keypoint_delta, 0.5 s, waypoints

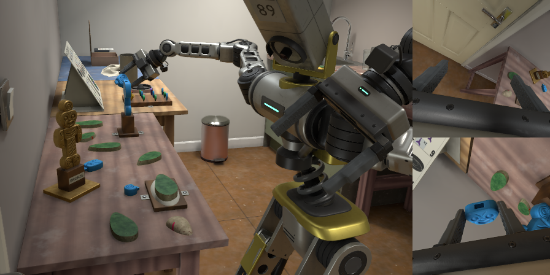R -298 327 1561, -80 60 5, 52 73 -44, 56. L 139 198 506, -73 68 -9, -43 -34 84, 110. Base. Camera 514, 1 33 94, 100 -4 0

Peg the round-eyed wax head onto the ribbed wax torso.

R515462483488462448468468530 L500500500 B500500500
